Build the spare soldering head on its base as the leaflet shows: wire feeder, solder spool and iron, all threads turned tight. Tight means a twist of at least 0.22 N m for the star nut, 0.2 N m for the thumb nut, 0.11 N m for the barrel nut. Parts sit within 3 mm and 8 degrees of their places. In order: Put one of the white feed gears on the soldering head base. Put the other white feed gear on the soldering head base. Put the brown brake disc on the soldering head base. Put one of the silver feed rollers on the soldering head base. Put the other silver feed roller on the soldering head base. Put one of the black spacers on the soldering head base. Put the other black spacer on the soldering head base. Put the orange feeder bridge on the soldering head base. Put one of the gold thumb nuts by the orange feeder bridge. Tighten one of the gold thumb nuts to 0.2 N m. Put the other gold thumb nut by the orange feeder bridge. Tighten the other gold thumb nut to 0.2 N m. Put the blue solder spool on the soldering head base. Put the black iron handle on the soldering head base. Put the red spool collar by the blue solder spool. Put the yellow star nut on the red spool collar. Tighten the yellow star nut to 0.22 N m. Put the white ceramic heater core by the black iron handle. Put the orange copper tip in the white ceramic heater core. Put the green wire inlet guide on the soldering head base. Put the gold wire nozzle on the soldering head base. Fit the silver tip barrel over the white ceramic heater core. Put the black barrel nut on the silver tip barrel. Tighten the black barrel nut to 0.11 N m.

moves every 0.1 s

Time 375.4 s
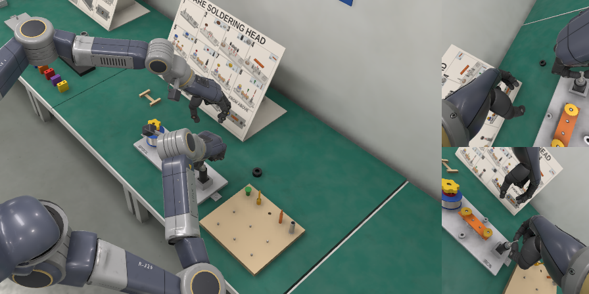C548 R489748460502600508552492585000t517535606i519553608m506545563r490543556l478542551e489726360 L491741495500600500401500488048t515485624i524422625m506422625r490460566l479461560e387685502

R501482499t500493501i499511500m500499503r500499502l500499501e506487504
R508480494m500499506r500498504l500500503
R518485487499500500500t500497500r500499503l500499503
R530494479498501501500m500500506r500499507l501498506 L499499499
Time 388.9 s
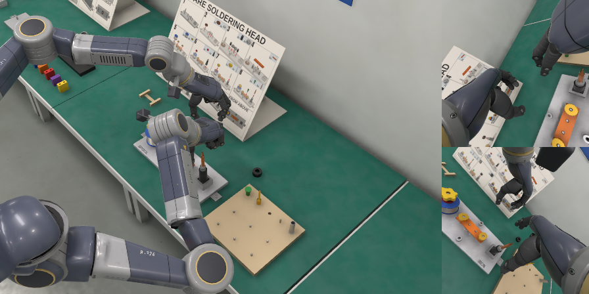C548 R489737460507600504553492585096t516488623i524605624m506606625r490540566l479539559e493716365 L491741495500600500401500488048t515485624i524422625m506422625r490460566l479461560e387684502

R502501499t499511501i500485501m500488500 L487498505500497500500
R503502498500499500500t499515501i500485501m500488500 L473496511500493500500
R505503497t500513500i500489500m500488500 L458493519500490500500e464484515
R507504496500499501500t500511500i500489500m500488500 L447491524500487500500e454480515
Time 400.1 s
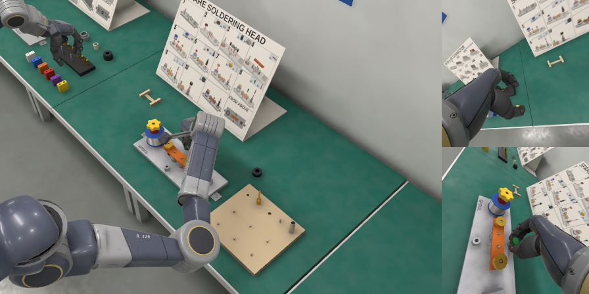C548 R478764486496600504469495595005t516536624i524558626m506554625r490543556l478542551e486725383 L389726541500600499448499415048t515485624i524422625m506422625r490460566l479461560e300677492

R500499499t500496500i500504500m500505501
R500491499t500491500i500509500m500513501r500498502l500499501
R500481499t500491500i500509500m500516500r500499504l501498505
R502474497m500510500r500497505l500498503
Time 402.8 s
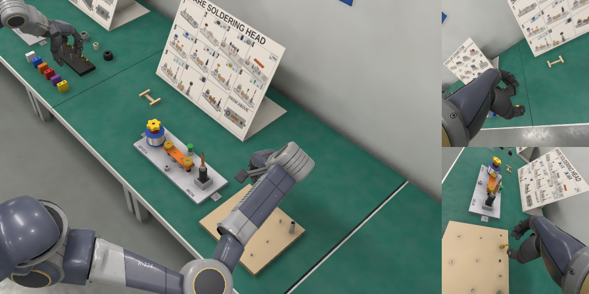C548 R525749443500600500469500595028t515525624i523569626m507568625r490540566l479539559e493716358 L389726541500600499448499415048t515485624i524422625m506422625r490460566l479461560e300677492

hold
R499507499t500503500i500497500m500497500
R499516499t500504499i500497499m500498499
R500519499t500502500i500497500m500498500
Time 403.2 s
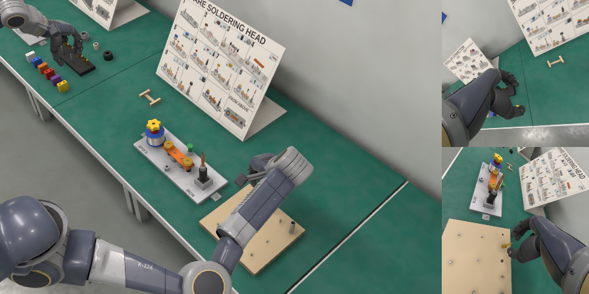C548 R525754443500600500469500595023t515528624i523566625m507566625r490540566l479539559e492718358 L389726541500600499448499415048t515485624i524422625m506422625r490460566l479461560e300677492

R500519499t500503500i500498500m500499500
R500518499t500500501
R499518499t500503499i500498499m500498499
R499517500t499499500i500501500m499500500
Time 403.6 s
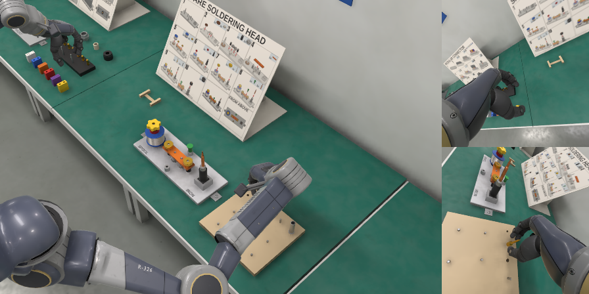C548 R525763443500600500469500595019t516530624i523564625m507565625r490540566l479539559e490722359 L389726541500600499448499415048t515485624i524422625m506422625r490460566l479461560e300677492

R499515500i500501500
R499509499m500501501
hold
hold
hold
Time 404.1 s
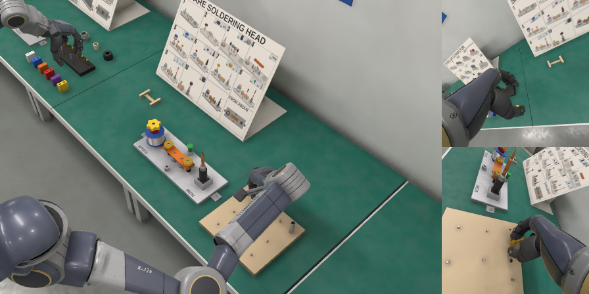C548 R525766443500600500469500595022t515529624i523565625m506566625r490540566l479539559e490724359 L389726541500600499448499415048t515485624i524422625m506422625r490460566l479461560e300677492

Rt500505500i500495500m500495500
hold
Ri500495500m500494500
Rt500504500i500495500m500494500
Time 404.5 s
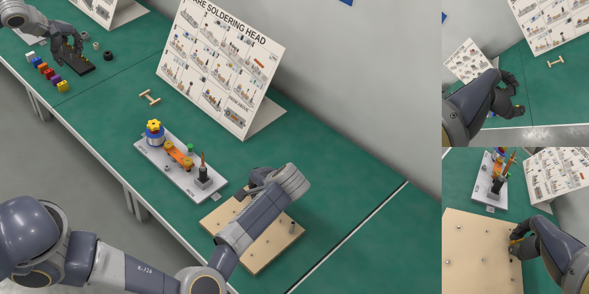C548 R525766443500600500469500595012t515533624i523560625m506560626r490540566l479539559e490724359 L389726541500600499448499415048t515485624i524422625m506422625r490460566l479461560e300677492

Rt500504500i500495500m500494500
Rt500504500i500495500m500494500
Rt500502500i500495500m500494500
Rt500502499i500499499m500498499
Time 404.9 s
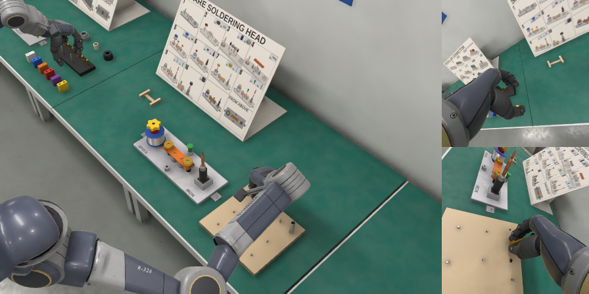C548 R525766443500600500469500595005t515535625i524556626m507554626r490540566l479539559e490724359 L389726541500600499448499415048t515485624i524422625m506422625r490460566l479461560e300677492

Rt501507498i499498499m500498498r500500499l500500499
R500500499t501512496i499497498m499497497r500500497l501500497
Rt501512496i499495498m499495497
Ri499494498r500500497
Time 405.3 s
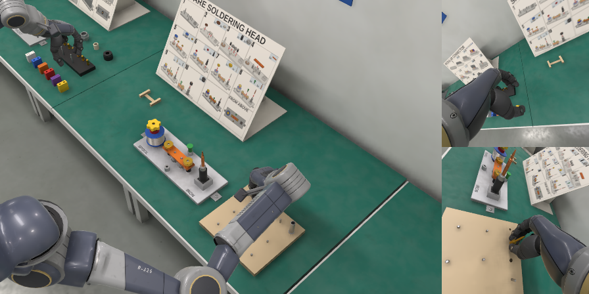C548 R525766443500600500469500595003t515537624i524557625m506554625r490540563l479539557e490724359 L389726541500600499448499415048t515485624i524422625m506422625r490460566l479461560e300677492

Ri499493498r500500497l501501498
Rl501500498
Ri498492497m500497499r500500497l500500498
R499497499r499500497l500500498
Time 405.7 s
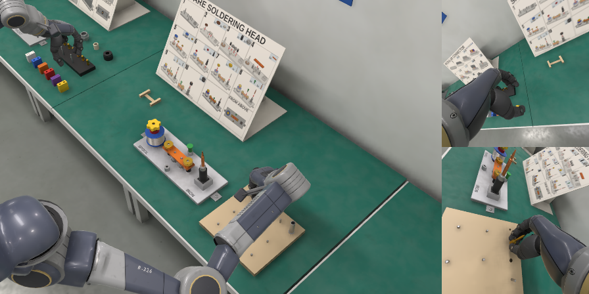C548 R525766443500600500469500595002t515538624i524556626m506553625r491540560l479539554e490724359 L389726541500600499448499415048t515485624i524422625m506422625r490460566l479461560e300677492

R499492499t501507498i498493497m500498499l500500498
R499488499t501506498i499494498r500501498l500501498e503492498
R496487499r500501498
R488487498m500499500l500501499
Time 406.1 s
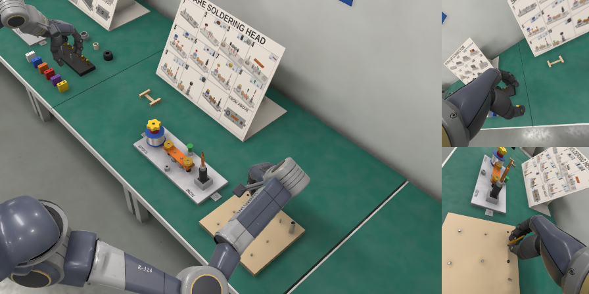C548 R523761443500600500469500595002t515537624i525556625m506553624r490541557l479540552e490722358 L389726541500600499448499415048t515485624i524422625m506422625r490460566l479461560e300677492

R477488497500499500500r500501499l500501499
R465491495500497500500
R455493494500496500500
R446495495501496501500i498494498m500498499r499501499l500501500e490513482
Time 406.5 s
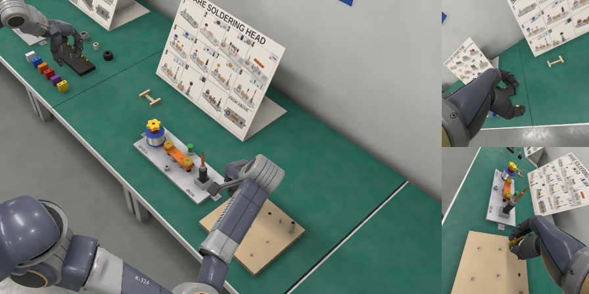C548 R506757441500600500465500594002t515537624i525556625m506554625r490542557l478541551e488726351 L389726541500600499448499415048t515485624i524422625m506422625r490460566l479461560e300677492

R440498496501496501500t502508498m500497499
R437499500501495501500t502509497i498493497
R437498507500494501500t502510497
R443498521500493501500i498492497r500501500e502503517
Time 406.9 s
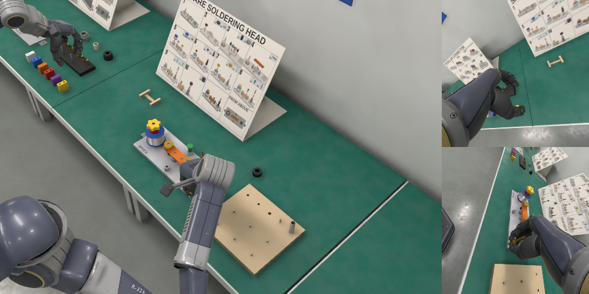C548 R479757443499600501457499590002t515538624i524556625m506553625r490542556l478542551e483732347 L389726540500600499448499415048t515485624i524422625m506422625r490460566l479461560e300677493

R452498536501493501500e508496533
R464498547501493501500e509493545
R477500553501493500500e507490552
R486502548501495500500e503491547
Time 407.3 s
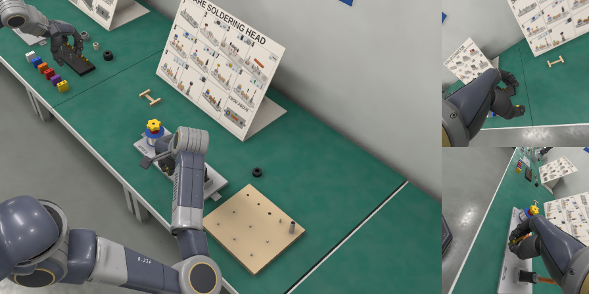C548 R464757464499600502448498585002t515538624i524556625m506553625r490543556l478542551e487729366 L389726541500600499448499415048t515485624i524422625m506422625r490460566l479461560e300677493

R491506536502497500500e499495534
R496506521502498500500
R499503507
Rt502508498
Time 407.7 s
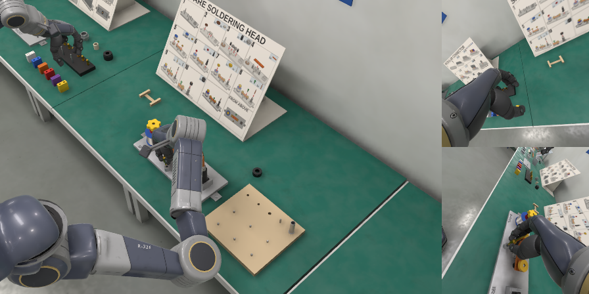C548 R462759472498600503446497584002t515538624i524556625m506553625r490543556l478542551e486728376 L389726541500600499448499415048t515485624i524422625m506422625r490460566l479461560e300677492

Rt502506498i498493497m500499499
hold
Rt502507498i498494498
hold
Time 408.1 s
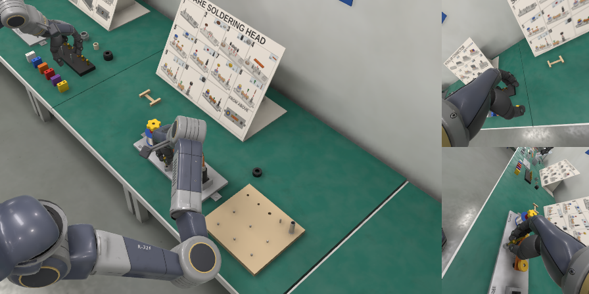C548 R462759472498600503446497584003t515537624i524556625m506553625r490543556l478542551e486728376 L389726541500600499448499415048t515485624i524422625m506422625r490460566l479461560e300677492

R501499498
hold
hold
hold
R500499499500500501500
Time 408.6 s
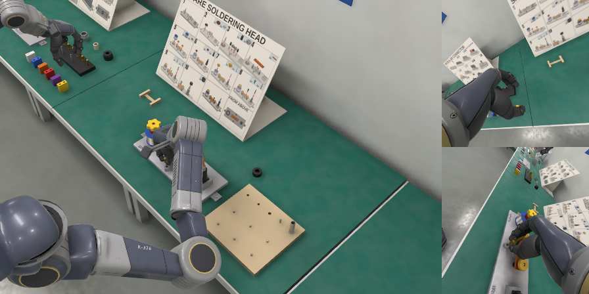C548 R463759472498600503446496584003t515537624i524556626m506553625r490543556l478542551e486728376 L389726541500600499448499415048t515485624i524422625m506422625r490460566l479461560e300677492

R501499498500500503500
R502500498500500503500
R501502499500500502500
R500503499
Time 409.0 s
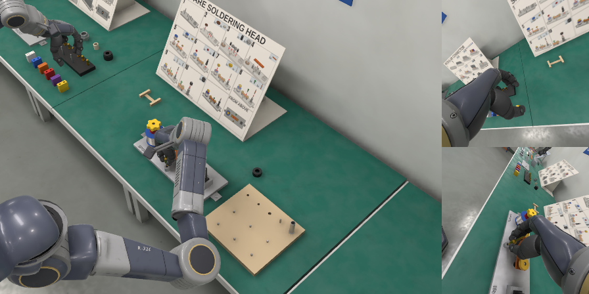C548 R463760472494600503446495584003t515537624i524556626m506553625r490543556l478542551e486729375 L389726541500600499448499415048t515485624i524422625m506422625r490460566l479461560e300677492

R500503499
R500503499
R500502499
R500501499
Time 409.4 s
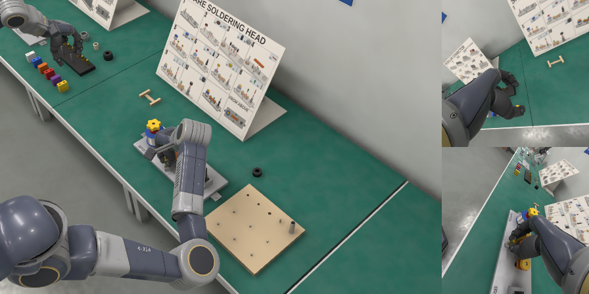C548 R463761472494600503446495584003t515537624i524556626m506553625r490543556l478542551e485729375 L389726541500600499448499415048t515485624i524422625m506422625r490460566l479461560e300677492

R500501498
R500502498
R500502499
R500503499
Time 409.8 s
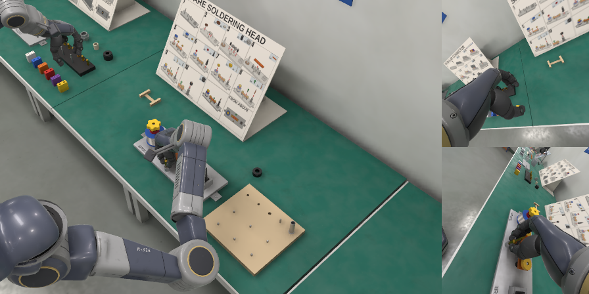C548 R463762472494600503446495584003t515537624i524556626m506553625r490543556l478542551e485730375 L389726541500600499448499415048t515485624i524422625m506422625r490460566l479461560e300677492

R500504499
R500504499
R500504499
R500503498
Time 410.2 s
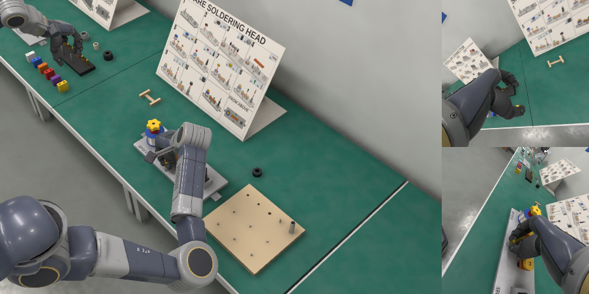C548 R463764472494600503446495584003t515537624i524556626m506553625r490543556l478542551e485731375 L389726541500600499448499415048t515485624i524422625m506422625r490460566l479461560e300677492

hold
R500500499
hold
hold
Rt501503499i499496499
